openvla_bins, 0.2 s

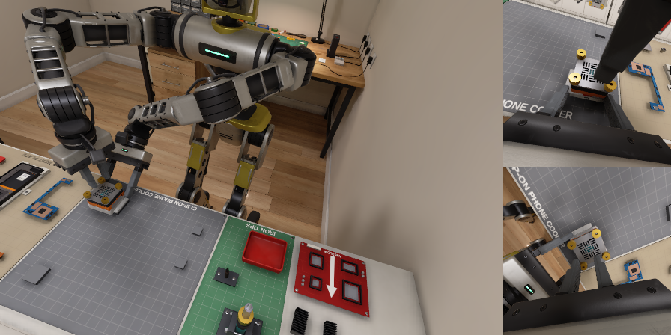R -382 27 595, -13 70 70, -47 58 -67, 25. L -372 58 656, -29 95 -12, -96 -28 10, 66. Base. Camera 571, 13 -70 -70

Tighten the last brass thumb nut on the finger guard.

124 123 132 138 68 68 59 128 128 128 128 128 128 116 128 128 128
